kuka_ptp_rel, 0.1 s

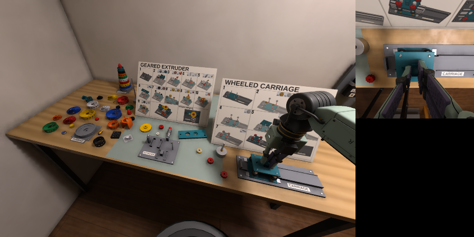R joints 92 107 -83 114 -71 90 24, 592 -230 76, -1 0 -100, 0 -100 0, 13. Torso joints 604. Base. Camera 238 21 523, 73 18 -65, 24 -97 0

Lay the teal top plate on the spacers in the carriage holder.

PTP_REL {A1 0.07, A2 -0.04, A3 -0.02, A4 0.11, A5 -0.04, A6 -0.04, A7 0.02}
GRIP(7.8)
